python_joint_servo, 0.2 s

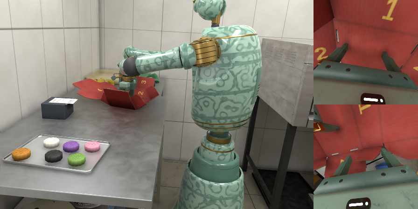R joints 79 15 -64 57 105 -112 -19, 615 -119 64, 0 12 -99, 100 5 0, 88. L joints 83 10 -89 71 107 -100 93, 534 25 15, 0 0 -100, 0 -100 0, 101. Torso joints 290. Base. Camera -151 1270 445, 36 -89 -30, -92 -39 5
right.servo_j([1.383, 0.257, -1.121, 1.002, 1.830, -1.954, -0.332])
right.gripper.move(0.088)
left.servo_j([1.451, 0.166, -1.551, 1.239, 1.859, -1.753, 1.628])
left.gripper.move(0.101)
torso.move(0.290)
base.move(0.000, 0.000, 0.000)

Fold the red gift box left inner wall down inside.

right.servo_j([1.377, 0.291, -1.127, 1.079, 1.859, -1.977, -0.277])
left.servo_j([1.429, 0.160, -1.553, 1.214, 1.836, -1.730, 1.606])
torso.move(0.289)
